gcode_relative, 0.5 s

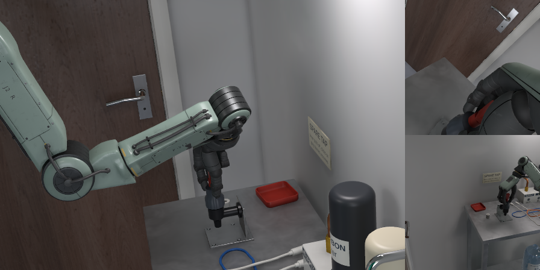R 482 172 137, 0 1 -100, -27 96 1, 26, tips 20 34 148, 31 78 150, 8 79 149, -14 52 67. Camera 467 -1143 821, 1 92 -39, 99 -6 -12

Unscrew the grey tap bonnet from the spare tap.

G91 G1 X0.6 Y0.3 Z-0.7 A0.3 B-0.3 C-0.3 S28.0
M100 (thumb) -0.2 -18.5 5.0
M100 (index) 0.9 10.1 3.0
M100 (middle) -0.6 8.8 3.1
